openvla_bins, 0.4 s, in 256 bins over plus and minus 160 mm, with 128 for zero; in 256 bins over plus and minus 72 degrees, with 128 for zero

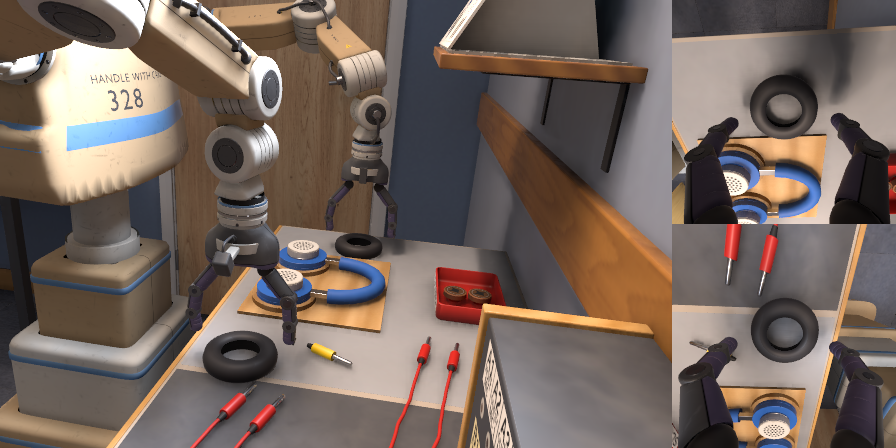R -123 135 698, -6 94 34, -98 -11 13, 110, tips 0 -64 146, 0 63 147. L 50 7 1086, -7 94 34, 98 12 -13, 110, tips 0 64 146, 0 -63 147. Base. Camera 419, 6 -94 -34

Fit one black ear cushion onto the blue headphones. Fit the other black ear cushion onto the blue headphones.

126 149 135 128 128 128 222 128 128 128 128 128 128 126 149 136 128 128 128 222 128 128 128 128 128 128 128 128 128
